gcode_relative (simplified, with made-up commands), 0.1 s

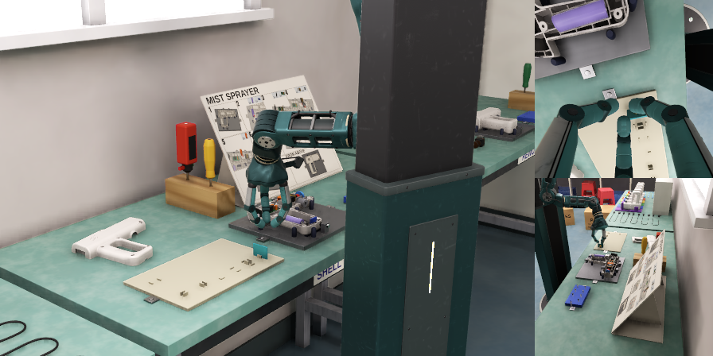R 274 70 81, 1 -2 -100, -91 41 -2, 16, tips 0 -16 153, 14 8 152, -14 8 152. Base. Camera -1048 878 674, 81 -50 -30, -52 -85 0

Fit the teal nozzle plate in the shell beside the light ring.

G91 G1 X-6.9 Y7.6 Z0.2 A0.1 B0.1 C3.5 S16.3
